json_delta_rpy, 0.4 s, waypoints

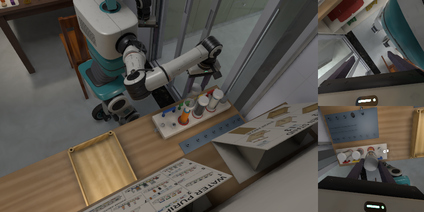R 190 -532 351, 0 0 -100, -92 39 0, 56. L 241 -40 228, 0 0 -100, -84 54 -1, 128. Base. Camera -366 -873 1164, 37 37 -85, 80 -60 9

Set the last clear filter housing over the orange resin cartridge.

{"right": {"position": {"x": 2.7, "y": -0.3, "z": -28.3}, "rotation": {"roll": -0.4, "pitch": -0.3, "yaw": 15.1}, "grip": 0.36}, "left": {"position": {"x": 0.1, "y": 0.3, "z": 0.1}}, "base": {"forward": -0.3, "left": 0.0, "turn_left": 0.0}}
